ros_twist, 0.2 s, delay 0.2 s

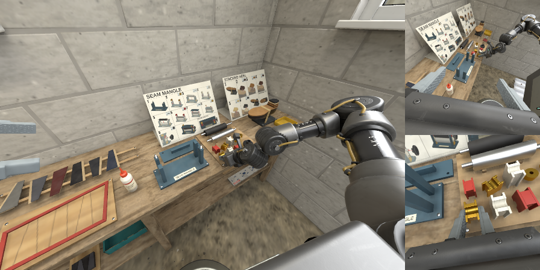R 529 -259 856, 68 18 -71, 26 -97 0, 25. L 375 213 1217, 41 -76 -51, -89 -46 -3, 110. Base. Head -17 40. Camera 131 -24 1377, 73 -22 -65, -29 -96 0

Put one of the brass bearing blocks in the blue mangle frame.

right_twist: {linear: {x: 0.098, y: 0.042, z: 0.196}, angular: {x: 0.00, y: 0.00, z: 0.02}}
right_gripper: {position: 0.000}
left_twist: {linear: {x: 0.000, y: 0.000, z: 0.000}, angular: {x: 0.00, y: 0.00, z: 0.00}}
left_gripper: {position: 0.110}
cmd_vel: {linear: {x: 0.000, y: 0.000}, angular: {z: 0.00}}
head: {pan: 0.00, tilt: 0.00}
